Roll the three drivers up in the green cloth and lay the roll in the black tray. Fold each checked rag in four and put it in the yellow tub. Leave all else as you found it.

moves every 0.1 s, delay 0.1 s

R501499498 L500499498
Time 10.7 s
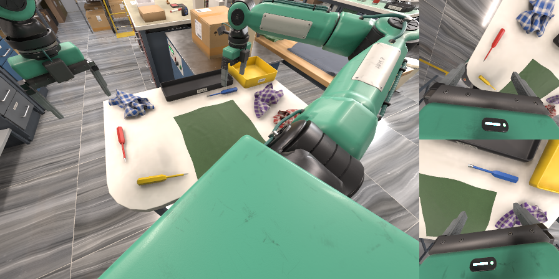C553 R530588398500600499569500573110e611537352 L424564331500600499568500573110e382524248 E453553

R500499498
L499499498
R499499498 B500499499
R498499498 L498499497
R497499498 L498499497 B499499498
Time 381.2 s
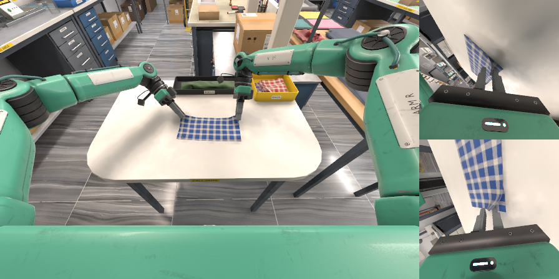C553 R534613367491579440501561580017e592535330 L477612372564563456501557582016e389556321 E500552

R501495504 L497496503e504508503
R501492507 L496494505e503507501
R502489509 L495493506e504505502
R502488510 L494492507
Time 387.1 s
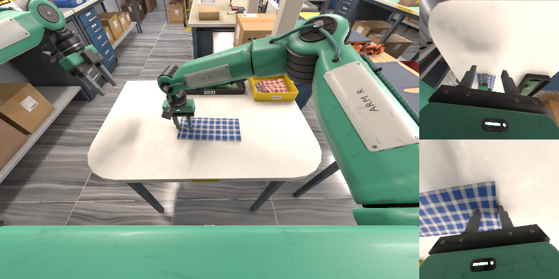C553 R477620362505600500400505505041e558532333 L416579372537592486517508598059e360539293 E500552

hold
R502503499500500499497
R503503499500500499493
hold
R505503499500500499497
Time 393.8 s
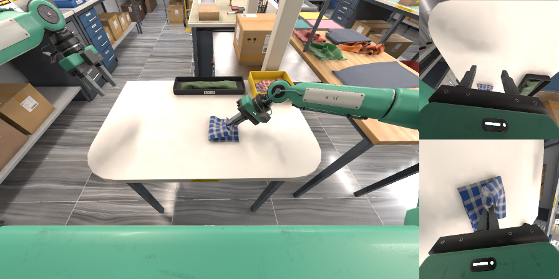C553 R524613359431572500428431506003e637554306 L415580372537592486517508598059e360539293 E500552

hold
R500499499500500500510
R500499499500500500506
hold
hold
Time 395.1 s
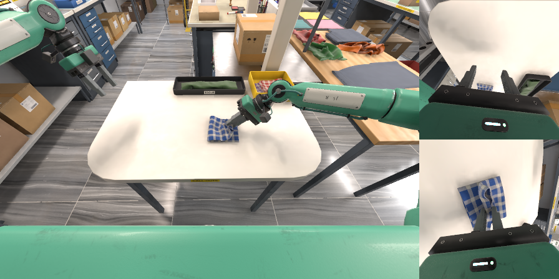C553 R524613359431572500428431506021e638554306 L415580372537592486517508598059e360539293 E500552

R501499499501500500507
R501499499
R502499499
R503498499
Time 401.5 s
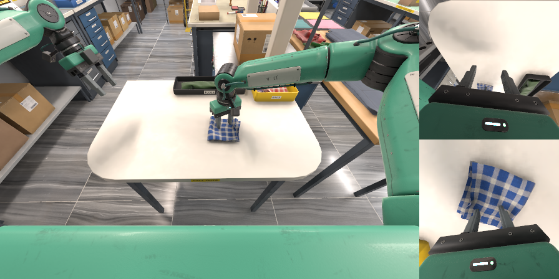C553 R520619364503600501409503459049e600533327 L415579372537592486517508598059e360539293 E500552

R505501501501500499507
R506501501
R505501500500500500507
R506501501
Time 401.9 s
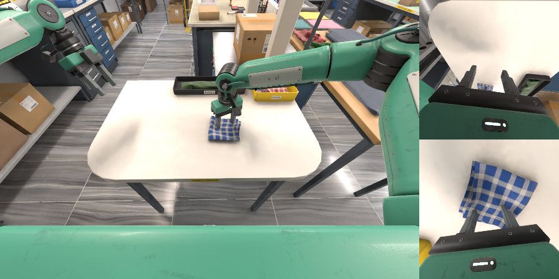C553 R522619365503600502409503459063e601533327 L415579372538592486517508598059e360539293 E500552

R505501501500500500507
R506501501
R505501501500500499506
R505501501
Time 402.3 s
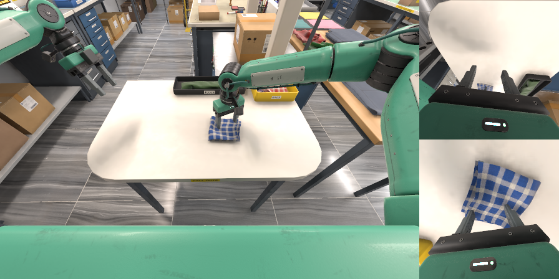C553 R523619366503600501409503459076e602533327 L415579372537592486517508598059e360539293 E500552

R505501501
hold
hold
R502496499
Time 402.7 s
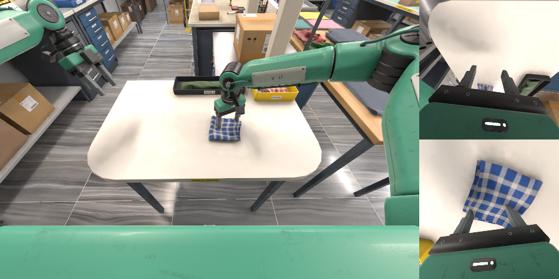C553 R524619366503600501409503459076e603533326 L415579372537592486517508598059e360539293 E500552

R502491499
R501485499
R500480499
R500481499e499489498
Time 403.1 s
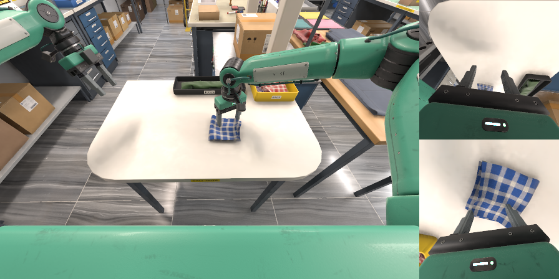C553 R524613366504600501409504459076e603530325 L415579372537592486517508598059e360539293 E500552

R500485499500500500496
R499491498500501500500
R497495497500503500494
R493497496500506500500
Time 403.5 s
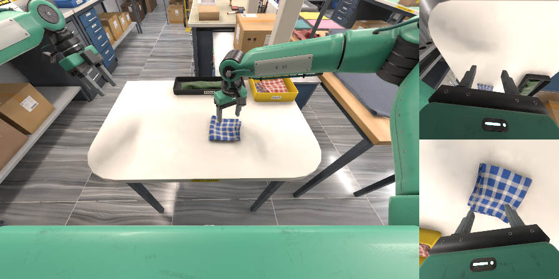C553 R523609365504600501408504460067e602527325 L415580372537592486517508598059e360539293 E500552

R490497495501509499495
R488497493501511499500
R487497492500512499495
R486498492500513499500
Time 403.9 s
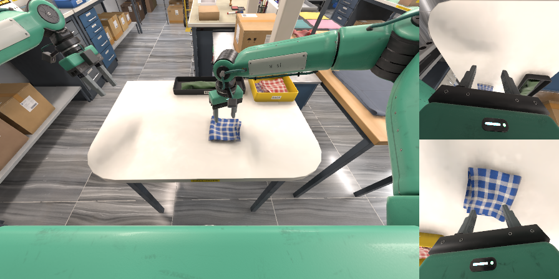C553 R518608363505600501403505475057e598526326 L415580372537592486517508598059e360539293 E500552

R485498493501514498495
R485499492501514498500
R486499492500513499495
R489499493500511499500
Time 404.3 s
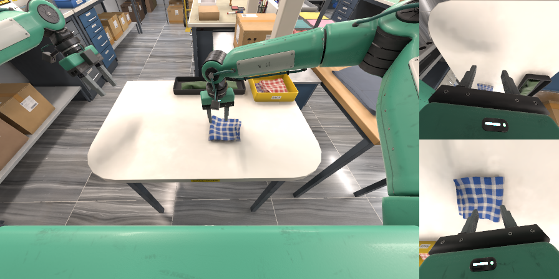C553 R512608360508600501400508495047e591524328 L415580372538592486517508598059e360539293 E500552

R491498494500509499495
R493499495500507499500
R495499497500504500500
R498499498500502500500
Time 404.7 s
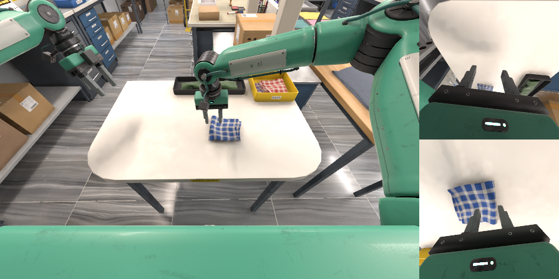C553 R508608359509600500401509506042e587523329 L415580372537592486517508598059e360539293 E500552

hold
hold
R501503499
R500507499501501500497
R499511499501502500500
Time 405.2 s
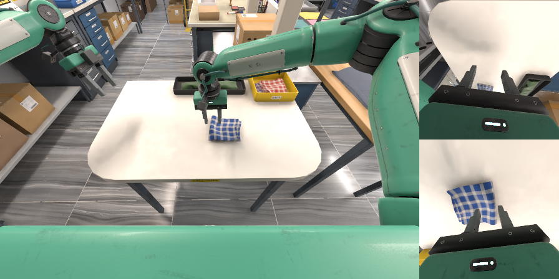C553 R508609359509600500401509507040e586524329 L415580372537592486517508598059e360539293 E500552

R499514499500502500500
R499515500500502500500
R500513500
R500511499
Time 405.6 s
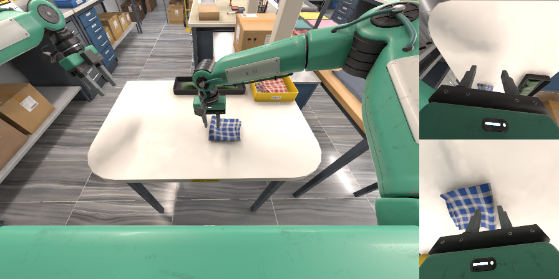C553 R507615359509600500401509510039e585527330 L415580372537592486517508598059e360539293 E500552

R500509498
R501507499
R501505500
R501504499
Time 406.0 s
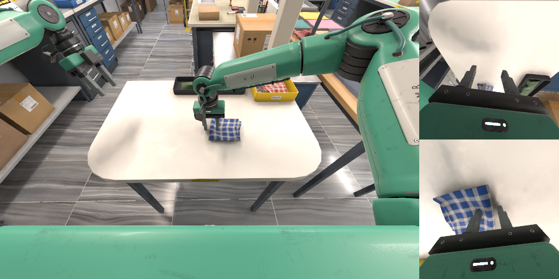C553 R507619359509600500401509510039e584529331 L415580372537592486517508598059e360539293 E500552

R501502499500500501496
R502502498
R503502498500500500496
hold
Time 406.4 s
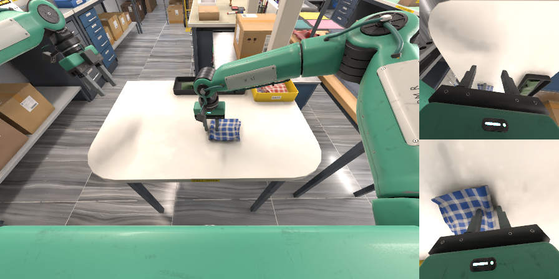C553 R507620359508600500401508510031e585530331 L415580372538592486517508598059e360539293 E500552

R504502499500500500497e498499500
Re499499500
R504501499500500499495
R504501499
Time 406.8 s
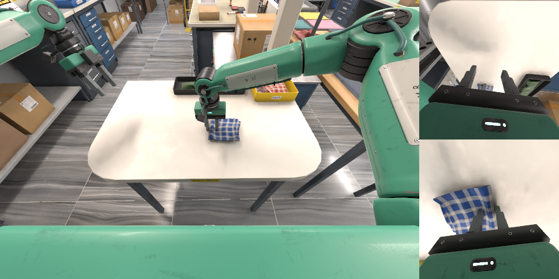C553 R508620359509600500401509510024e585529331 L416580372538592486517508598059e360539293 E500552

R504502499500500500497 L501499499
hold
R504502498500500500495
hold
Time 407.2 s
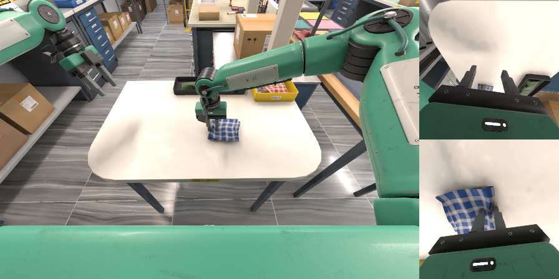C553 R508620359509600500401509510017e586528330 L416580372537592486517508598059e360539293 E500552

R503502499500500500497
R504502499
R504502499500500501493
R506502499500500501493
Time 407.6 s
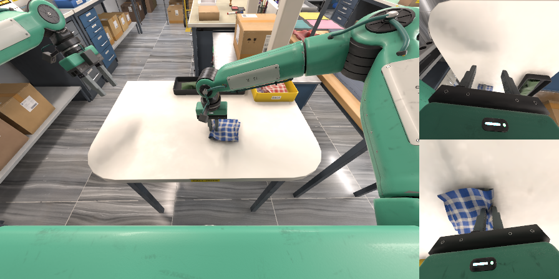C553 R509619359509600500401509510008e587528330 L415580372538592486517508598059e360539293 E500552

R507502498
R506502498
hold
hold
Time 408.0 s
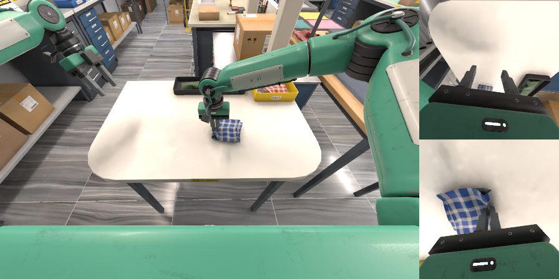C553 R511620358508600500401508510007e588528330 L415580372537592486517508598059e360539293 E500552

hold
hold
R502499499
R503495499
R503488499
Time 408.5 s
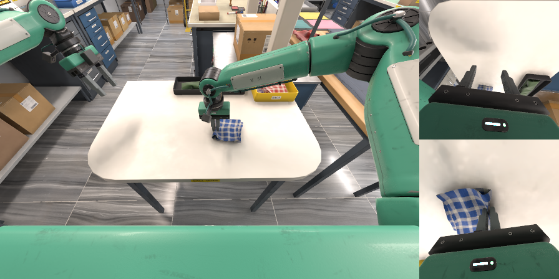C553 R511619358509600500401509510006e589528329 L415580372537592486517508598059e360539293 E500552

R504482499
R505478499
R505475500
R505475500
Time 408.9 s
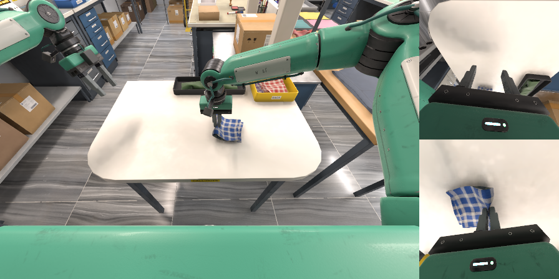C553 R513610358509600500401508510006e591524328 L415580372537592486517508598059e360539293 E500552

R505476500
R507475501
R509473503
R511471506
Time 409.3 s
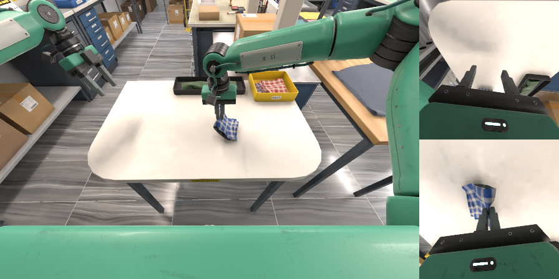C553 R515600359509600500401508510006e594519325 L415580372538592486517508598059e360539293 E500552

R512470508501499500500
R512471509
R511474508501499500500
R509480506
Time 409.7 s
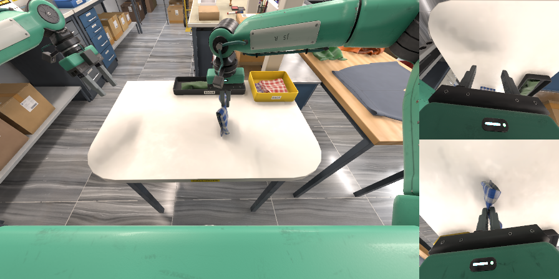C553 R520588363509600501401508509006e598514322 L415580372537592486517508598059e360539293 E500552

R506487504
R504493502
Re498497499
hold
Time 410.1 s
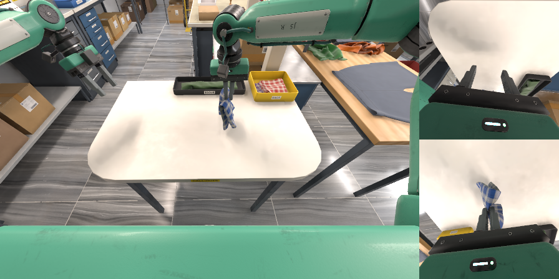C553 R522584365509600502401508509006e599513321 L415580372537592486517508598059e360539293 E500552

hold
hold
R505498502
R510497506500499500500
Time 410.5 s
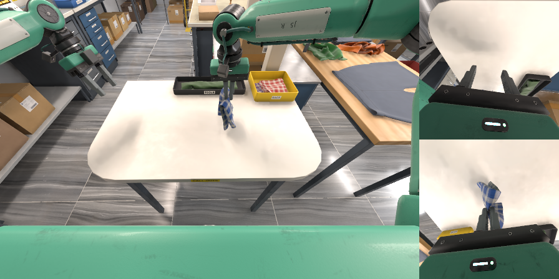C553 R522584365509600502401509508006e599512321 L415579372538592486517508598059e360539293 E500552

R517495511501499500500
R523493516
R531490522501499500500
R536489526501499499500
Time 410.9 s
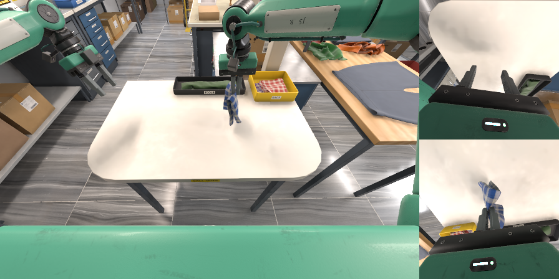C553 R531581372509600503401509507006e604513319 L415579372538592486517508598059e360539293 E500552

R540489529502499499500
R542489531
R544489532502499500500
R543489533502498499500
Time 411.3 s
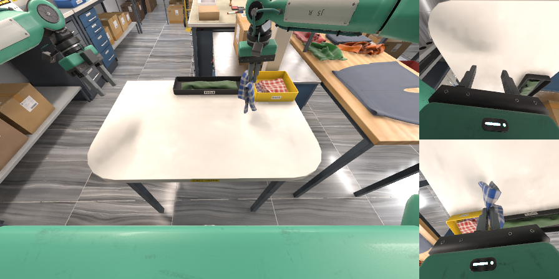C553 R549577386510599505401509506006e610515317 L415579372537592486517508598059e360539293 E500552

R542490532502498499500e504503499
R540491531502498499500
R536493529503498500500
R532496526
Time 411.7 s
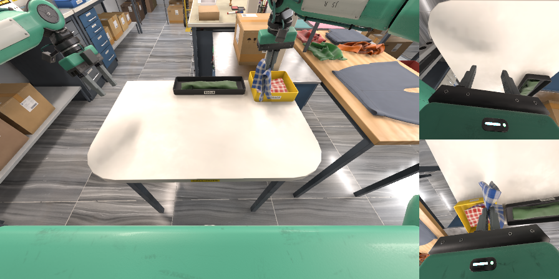C553 R566573399510599508401510503006e612517316 L415580372537592486517508598059e360539293 E500552

R529498525502499499500
R527500524503499499500
R526501524504499499500
R527502525504500498500
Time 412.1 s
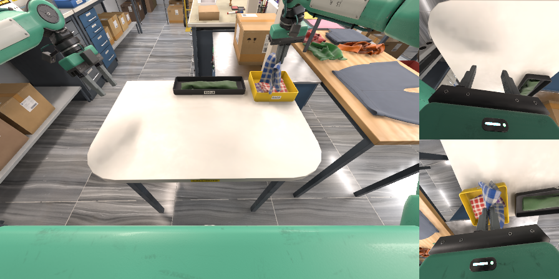C553 R578573410511599511401511502006e611520318 L415580372537592486517508598059e360539293 E500552

R525503526503499498500
R524504525503499499500
R524504524504499499500
R522503521504499499500
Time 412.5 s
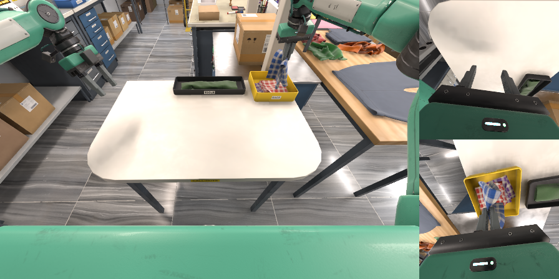C553 R588575421513598515401513501006e607524322 L415580372537592486517508598059e360539292 E500552

R518502518
R515502515502500499500
R510502511502500499500
R507501506
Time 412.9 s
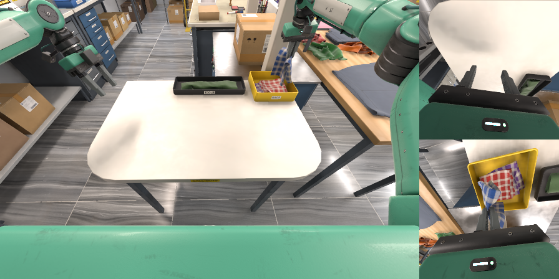C553 R595577428514597518401514501006e602528325 L415580372537592486517508598059e360539292 E500552

hold
R502499499501500500500
hold
hold
